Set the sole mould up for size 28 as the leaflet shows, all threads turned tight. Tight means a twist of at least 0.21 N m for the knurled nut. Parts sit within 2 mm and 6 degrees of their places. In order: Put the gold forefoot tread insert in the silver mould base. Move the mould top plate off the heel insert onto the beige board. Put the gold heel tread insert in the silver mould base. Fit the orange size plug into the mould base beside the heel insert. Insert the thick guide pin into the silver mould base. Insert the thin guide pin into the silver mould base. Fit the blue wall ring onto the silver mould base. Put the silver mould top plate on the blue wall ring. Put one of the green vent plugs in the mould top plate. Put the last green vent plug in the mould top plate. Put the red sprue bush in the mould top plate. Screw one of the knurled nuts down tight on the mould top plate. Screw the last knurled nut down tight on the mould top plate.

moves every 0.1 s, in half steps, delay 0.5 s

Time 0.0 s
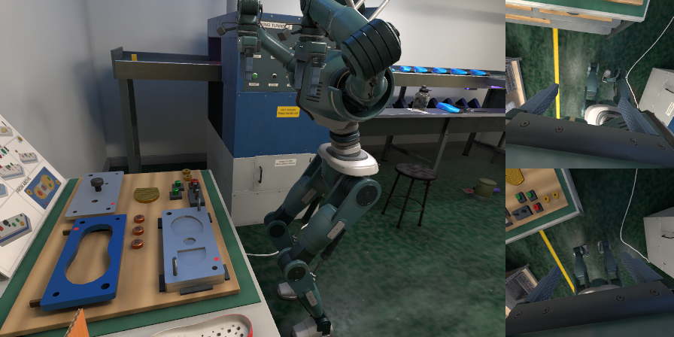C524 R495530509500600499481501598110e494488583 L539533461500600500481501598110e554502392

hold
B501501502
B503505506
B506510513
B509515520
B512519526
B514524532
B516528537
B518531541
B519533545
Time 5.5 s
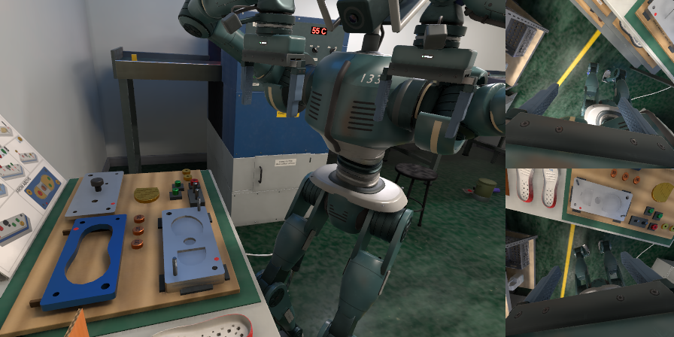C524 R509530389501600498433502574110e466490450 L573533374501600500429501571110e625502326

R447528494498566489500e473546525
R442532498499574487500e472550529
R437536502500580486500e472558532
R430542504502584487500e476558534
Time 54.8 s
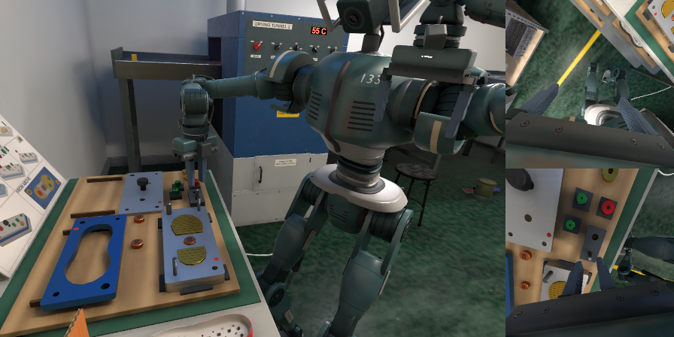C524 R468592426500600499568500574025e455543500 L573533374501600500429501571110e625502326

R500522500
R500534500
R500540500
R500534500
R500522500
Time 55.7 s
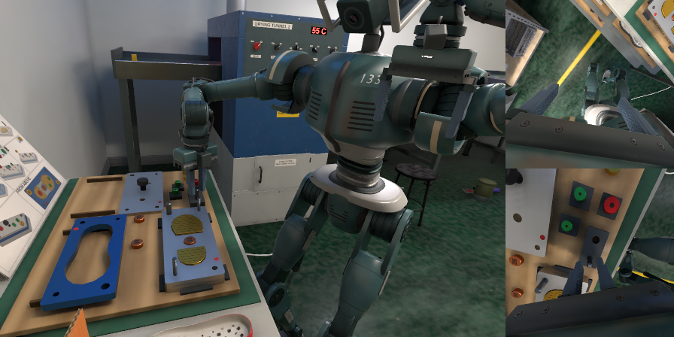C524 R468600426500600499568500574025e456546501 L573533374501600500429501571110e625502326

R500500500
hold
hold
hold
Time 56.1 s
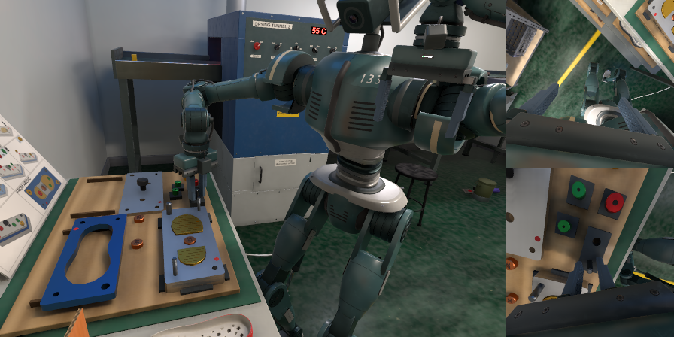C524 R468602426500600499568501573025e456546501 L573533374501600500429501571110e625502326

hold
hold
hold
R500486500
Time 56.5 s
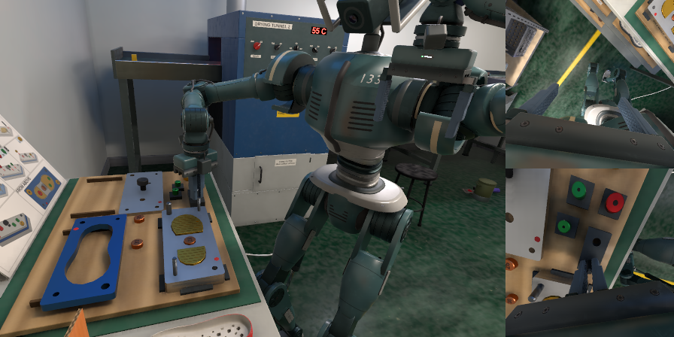C524 R468603426500600499568501574009e456546501 L573533374501600500429501571110e625502326

R500466500
R500438497
R503418490
R512420462
R523438430
R527466407
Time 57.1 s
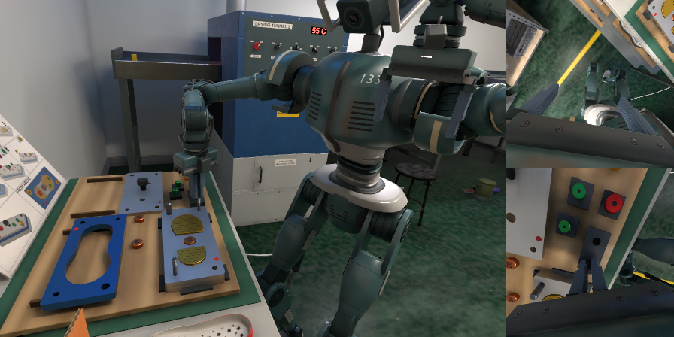C524 R468599426500600499568501574009e456545501 L573533374501600500429501571110e625502326

R530486396e493506382
R532498393e499490388
R534500394e506478391
R533500396
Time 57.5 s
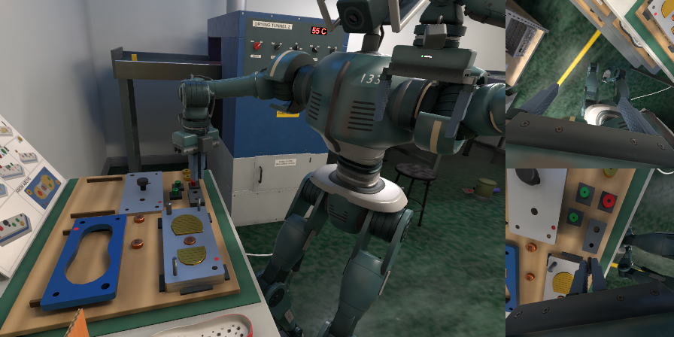C524 R470583418500600499568501574009e453543490 L573532374501600500429501571110e625502326

R532500393
R531502394
R531504394
R530514399
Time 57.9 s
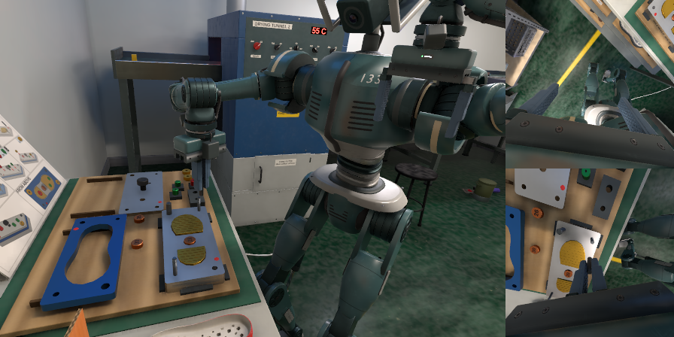C524 R477582396501600500568500574009e452541466 L573532374501600500429501571110e625501326

R529526408
R519542432
R511550461
R503546482
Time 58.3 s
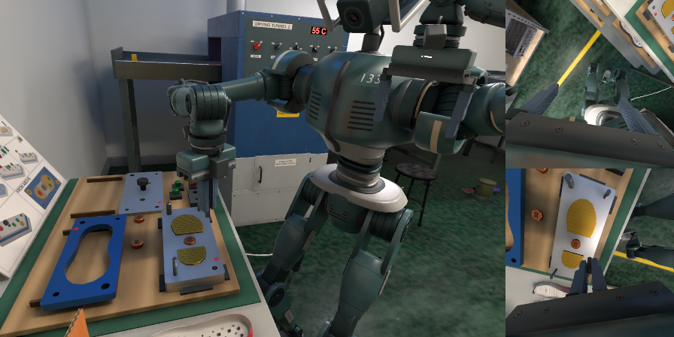C524 R484582373501600500568500573009e459540443 L573533374501600500429501571110e625501326

R501530496
R499516502
R499508502
hold
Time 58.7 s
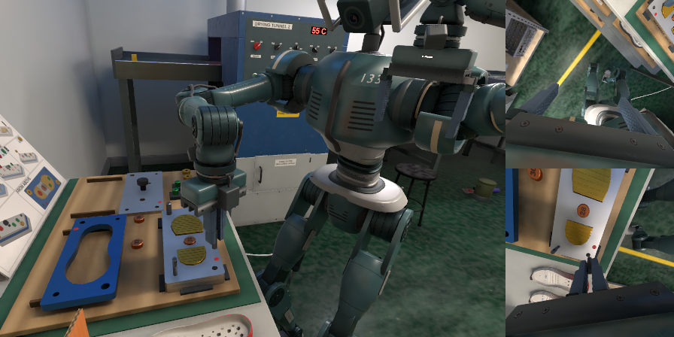C524 R489590358501600500568500574009e468542431 L573533374501600500429501571110e625501326

hold
R500500500
hold
hold
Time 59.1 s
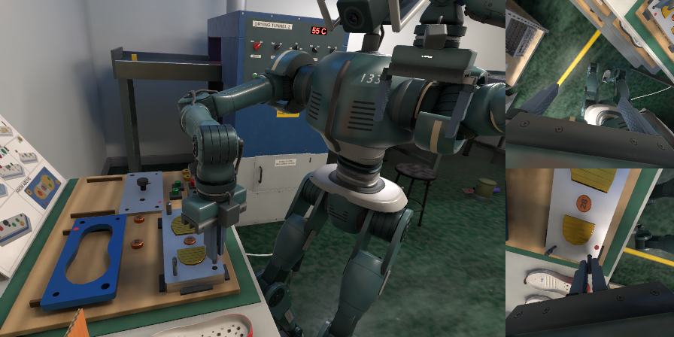C524 R489594358501600499568500574009e469544431 L573533374501600500429501571110e625501326

R500504500
R500508500
R500510500
R501510498
R500510500
R500508500
R500508500
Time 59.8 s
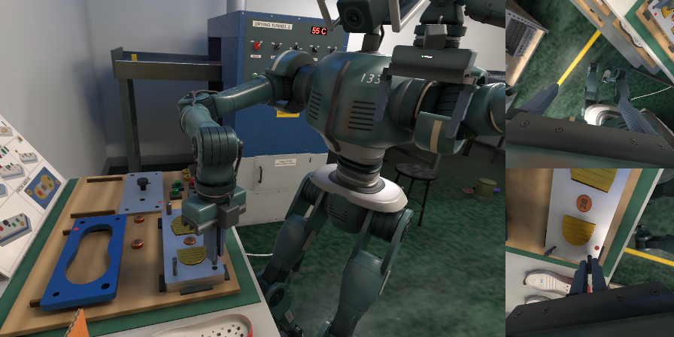C524 R489595358501600499568500573009e469544431 L573533374501600500429501571110e625501326

R500510500
R500516500
R500518500
R500512500
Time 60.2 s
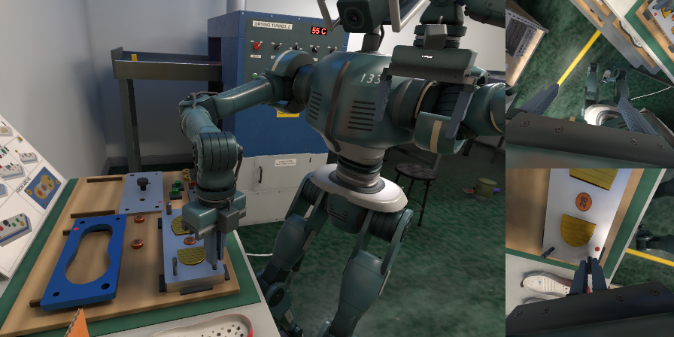C524 R489597358501600499568500574009e469545431 L573533374501600500429501571110e625501326

R500504500
hold
hold
R500500500500500500510
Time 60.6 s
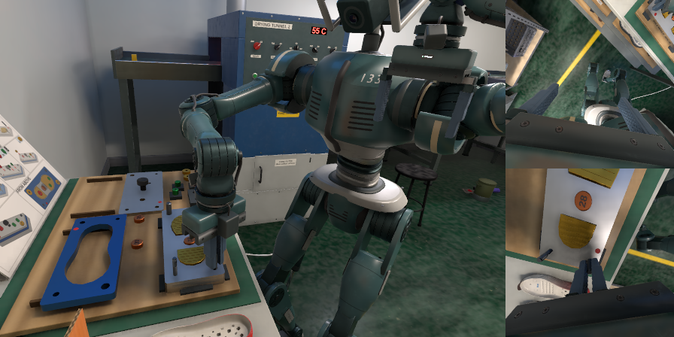C524 R489600358501600499568500573009e469547431 L573533374501600500429501571110e625501326

hold
hold
hold
hold
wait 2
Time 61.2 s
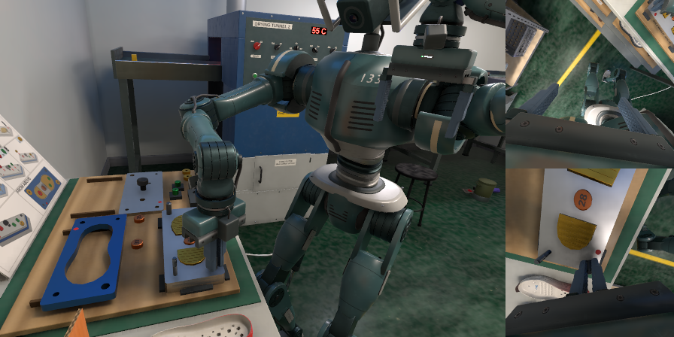C524 R489600358501600499568500574016e469547431 L573533374501600500429501571110e625501326

R500488500500500500524
R500470500500502500500
R494448501500510500500
R488436503500522500500
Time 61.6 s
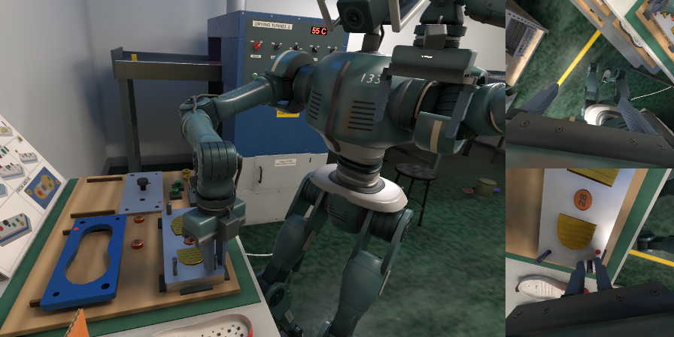C524 R489600358501600499568500574019e469547431 L573533374501600500429501571110e625501326

R471450506500546500500
R456476510500568500500
R451492510500578500500
R453496511500580500500
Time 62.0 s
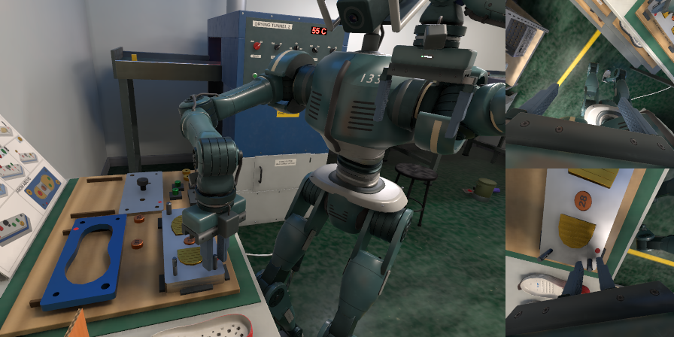C524 R489596358501600499569500573034e468544431 L573533374501600500429501571110e625501326

R457498509500580500500
R459500510500580500500
R460500508502580501500
R463500508500580500500
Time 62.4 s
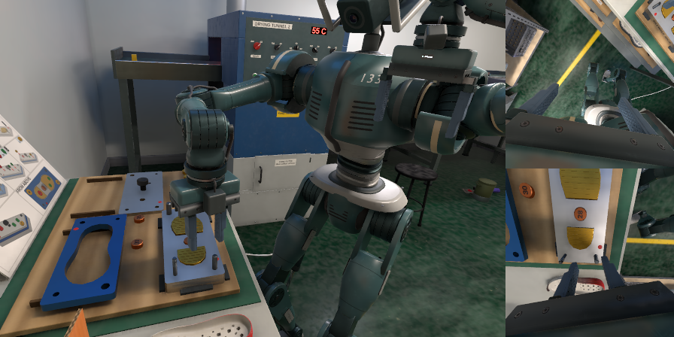C524 R482587359501600499591500541043e466541434 L573533374501600500429501571110e625501326

R463500508500582500500
R463502508500580500500
R465500507500580500500
R465500507500580500500
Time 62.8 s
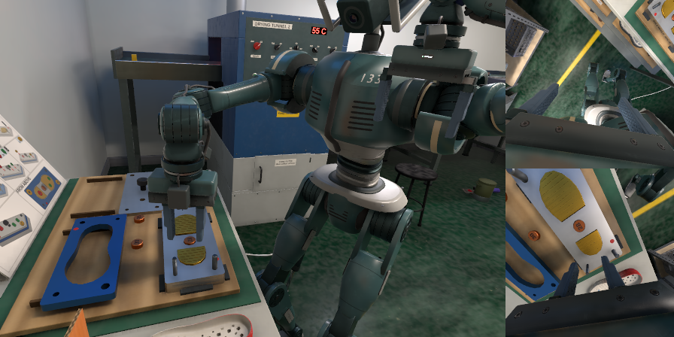C524 R473587361500600499599499483043e464542436 L573533374501600500429501571110e625501326

R464500509500580500500e498510506
R464500509500580500500
R463500508500580500500
R463500508500582500500
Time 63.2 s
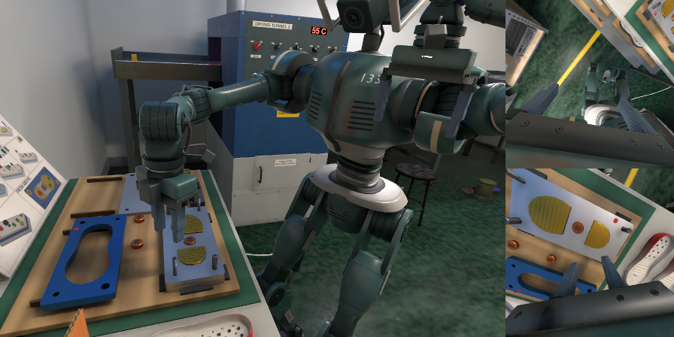C524 R464587363500600499572499431043e463542438 L573533374501600500429501571110e625501326

R463502508500580500500
R463502508500580500500
R461502509500580500500
R460504508500580500500
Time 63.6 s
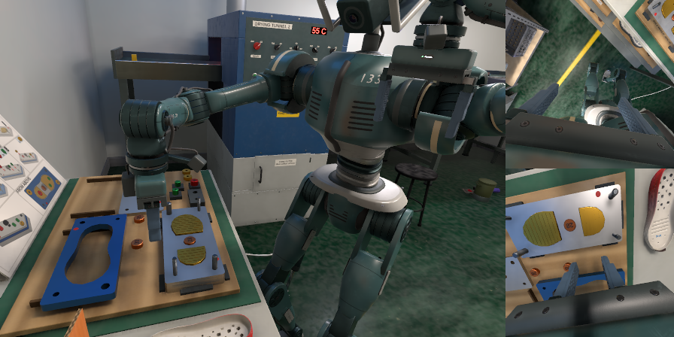C524 R457587365500600498520498402043e462544440 L573533374501600500429501571110e625501326

R457508509500580500500
R457512509500580500500
R459522510500578500500
R467530508500570500500
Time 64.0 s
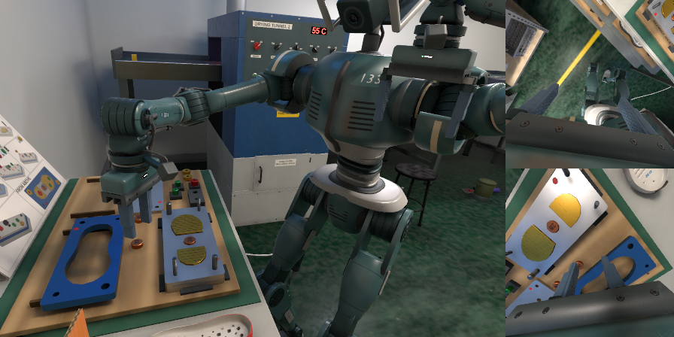C524 R449587366500600498461499408043e462544441 L573533374501600500429501571110e625501326

R480530503500546500500
R493522500500520500500
R500514500
hold
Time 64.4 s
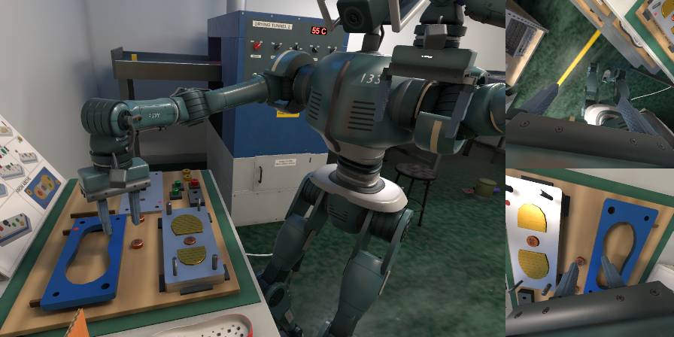C524 R439589368500600498416499445043e462544440 L573533374501600500429501571110e625501326

R499504502
R500502500
hold
hold
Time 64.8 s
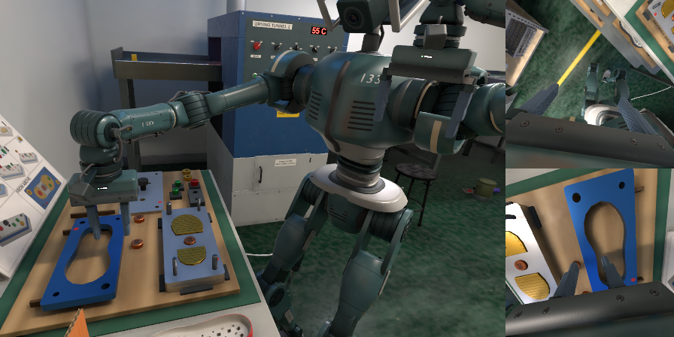C524 R436595369500600498404500471043e463546440 L573533374501600500429501571110e625501326

R500508500
R500518500502500501500
R500530500
R500534500
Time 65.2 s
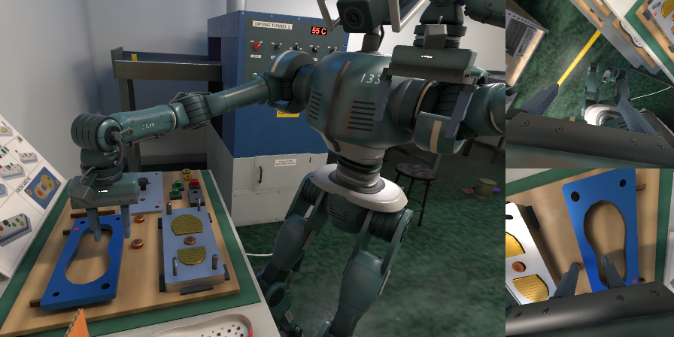C524 R436596369500600498404500471043e463547440 L573533374501600500429501571110e625501326

R500528500
R500518500
R500508500
R500504500
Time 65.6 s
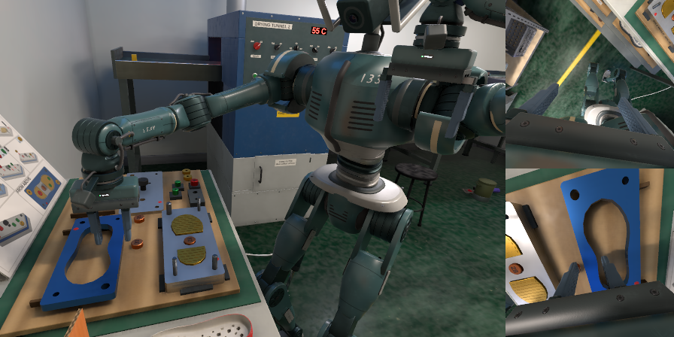C524 R436599369500600499404499471043e463548440 L573533374501600500429501571110e625501326

hold
hold
R500500500500500500460
R500500500500500500460
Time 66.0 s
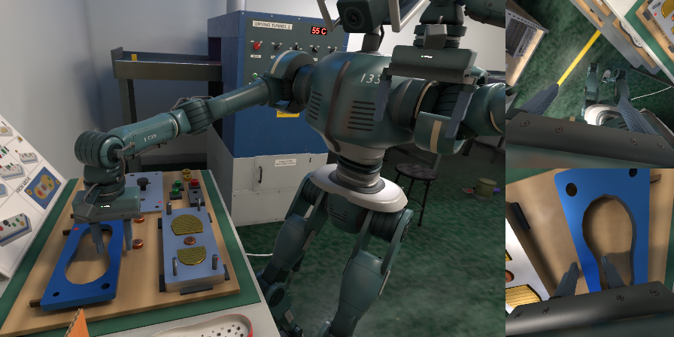C524 R436604369500600499404499471043e464550439 L573533374501600500429501571110e625501326

R500500500500500500460
R500500500500500500467
hold
hold
hold
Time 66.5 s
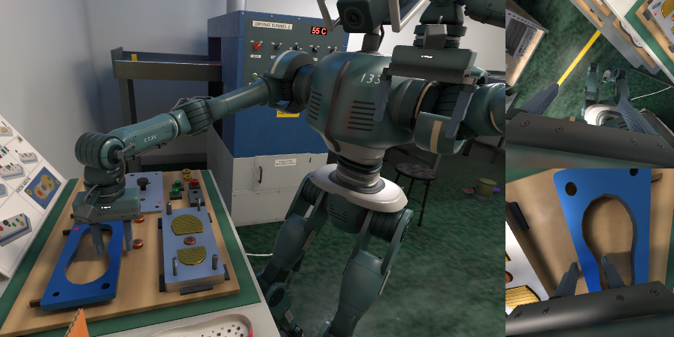C524 R436604369500600499404499471038e464550439 L573533374501600500429501571110e625501326

hold
R500486500500498500500
R500474500500494500500
R500464497500478500500
R501464498499462502500
R503464500499454502500
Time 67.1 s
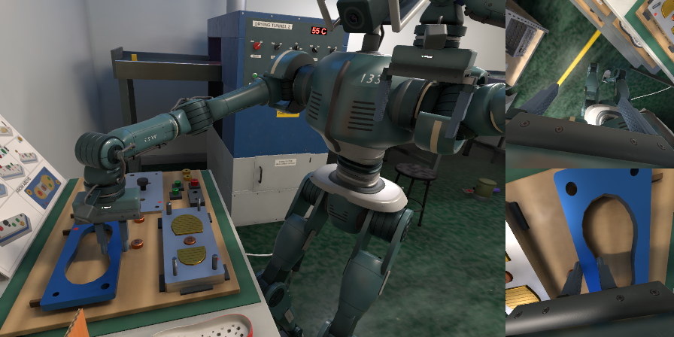C524 R436604369500600499404499471027e464550439 L573533374501600500429501571110e625501326

R500466500498456503500
R503470500498456503500
R504474501499456502500
R506474499499456502500
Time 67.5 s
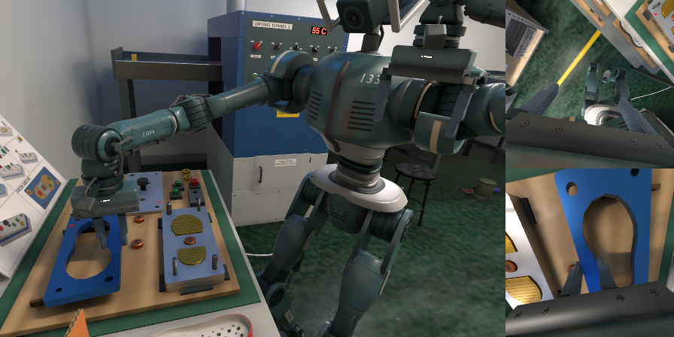C524 R436599369501600500410501456027e463547439 L573533374501600500429501571110e625501326

R504476501499456502500
R508478503499454502500
R508480503499454502500
R509480501500456500500
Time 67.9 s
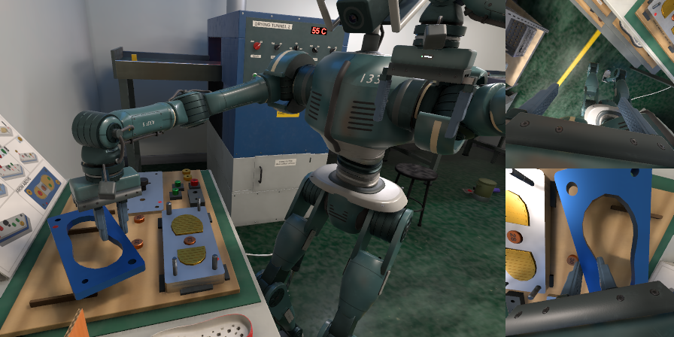C524 R437593369500600499430500428027e462545441 L573533374501600500429501571110e625501326

R510480500498456499500
R512482501497456500500
R512484504497456500500
R512484504498454499500
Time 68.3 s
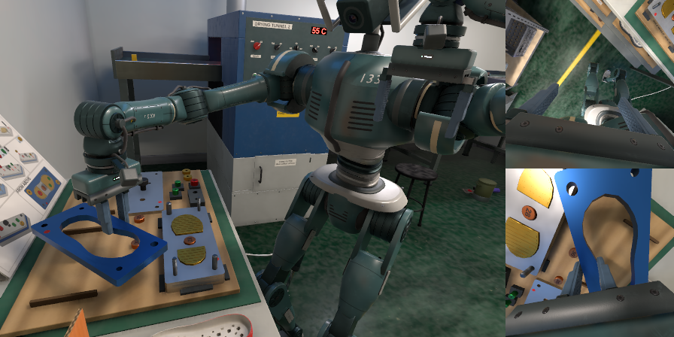C524 R438589370500600499459499409027e461543442 L573533374501600500429501571110e625501326

R512486504498454499500
R515488503497456500500
R515488503497456500500
R515488503498456499500
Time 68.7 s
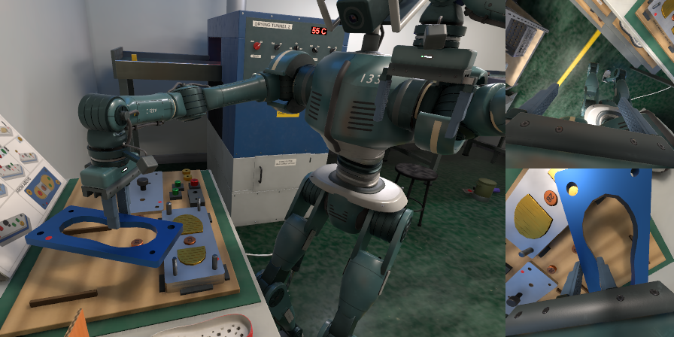C524 R441586370500600499492499400027e460541443 L573533374501600500429501571110e625501326

R515490503498456499500
R518492503498454499500
R518492503498454499500
R519494504498454499500e498506506
